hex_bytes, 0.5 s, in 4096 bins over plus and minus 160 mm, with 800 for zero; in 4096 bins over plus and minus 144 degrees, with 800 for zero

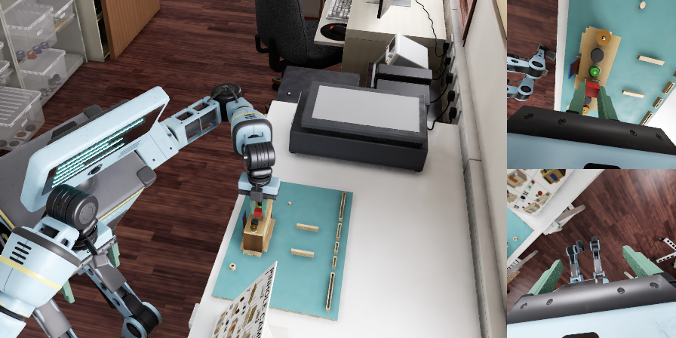R -326 924 732, 0 100 0, -62 0 -79, 110. L 30 1135 1152, 0 100 0, 97 0 -22, 22. Base. Camera 1257, 1 65 76, 100 -1 0

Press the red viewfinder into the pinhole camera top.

8008008008008008000007F17F883B800800800FFF800800800
